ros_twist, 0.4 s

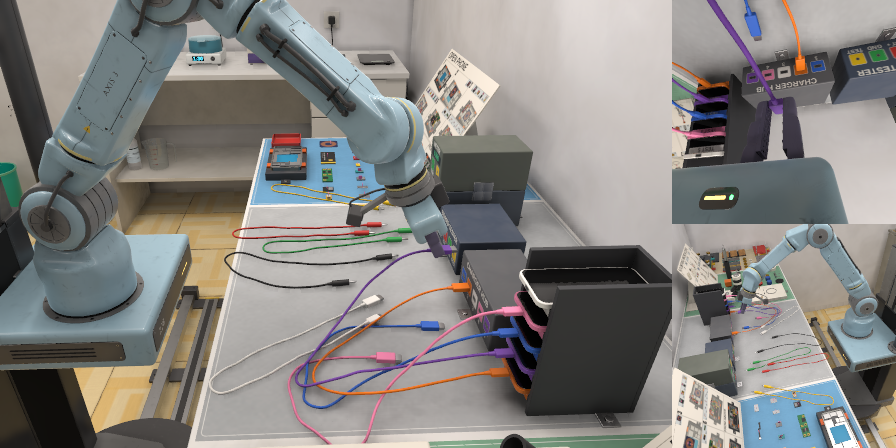R 634 -114 139, 42 1 -91, -4 100 -1, 14. Base. Camera 461 -761 532, 4 87 -48, 100 -4 0

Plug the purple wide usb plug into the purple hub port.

twist: {linear: {x: 0.032, y: -0.125, z: -0.114}, angular: {x: 0.00, y: 0.01, z: -0.08}}
gripper: {position: 0.000}
cmd_vel: {linear: {x: 0.000, y: 0.000}, angular: {z: 0.000}}
